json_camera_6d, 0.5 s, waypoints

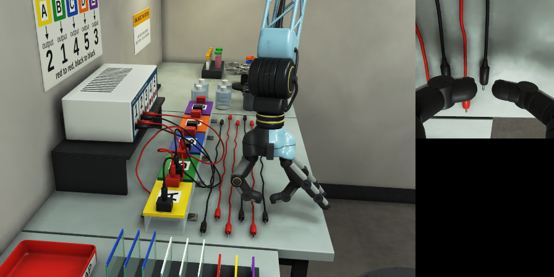R 131 141 967, -1 96 29, 100 3 -8, 15, tips 0 -21 158, 30 125 156, 0 18 160, -30 125 157. Base. Camera 550, 2 -92 -39
{"arm": {"position": [0.131, 0.141, 0.967], "rotation": [0.090, -0.286, 0.954, 0.996, 0.032, -0.084], "gripper": 0.015, "thumb": [0.000, -0.021, 0.158], "index": [0.030, 0.125, 0.156], "middle": [0.000, 0.018, 0.160], "ring": [-0.030, 0.125, 0.157]}, "base": [0.000, 0.000, 0.000]}

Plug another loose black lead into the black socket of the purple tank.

{"arm": {"position": [0.135, 0.168, 0.990], "rotation": [0.089, -0.285, 0.954, 0.996, 0.035, -0.083], "gripper": 0.016, "thumb": [0.000, -0.021, 0.157], "index": [0.030, 0.125, 0.156], "middle": [0.000, 0.019, 0.160], "ring": [-0.030, 0.125, 0.157]}, "base": [0.000, 0.000, 0.000]}
